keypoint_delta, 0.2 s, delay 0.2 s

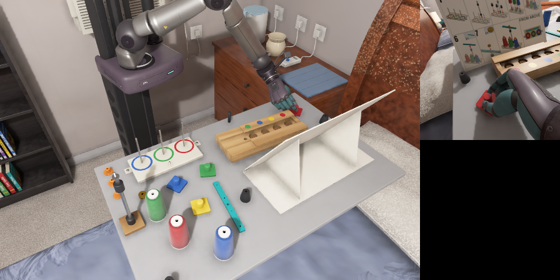R 340 726 976, 70 71 -11, -15 -1 -99, 6, tips 15 31 124, 15 62 125, 6 43 74, -10 41 66, -22 39 59. Base. Camera 754, -1 68 73, 100 1 0

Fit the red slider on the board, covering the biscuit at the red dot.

R482449488498501486498502499t502517494i503483494m500500495r500500495l501501496 B500500500
